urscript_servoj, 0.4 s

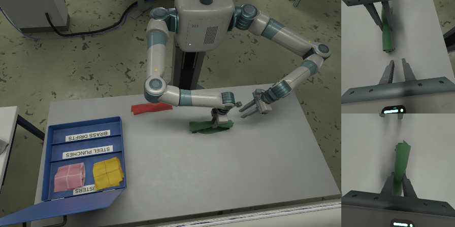R joints 88 12 -95 96 87 -85 -4, 569 31 950, 0 0 -100, 100 -4 0, 28. L joints 80 56 -84 116 97 -69 -33, 537 198 981, 0 -42 -91, -100 -1 0, 29. Torso joints 747. Base. Camera 1030 -316 2045, -45 8 -89, 11 99 4
servoj([1.5307, 0.2173, -1.6541, 1.6748, 1.5202, -1.4813, -0.0669]) # right
rq_move(200) # right
servoj([1.3915, 0.9847, -1.4579, 2.0263, 1.6886, -1.2064, -0.5703]) # left
rq_move(198) # left
set_torso([0.747])
set_base([0.000, 0.000, 0.0000])

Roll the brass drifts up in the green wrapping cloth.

servoj([1.5036, 0.2214, -1.6718, 1.7488, 1.4862, -1.4685, -0.0038]) # right
rq_move(211) # right
set_base([0.000, 0.000, 0.0002])
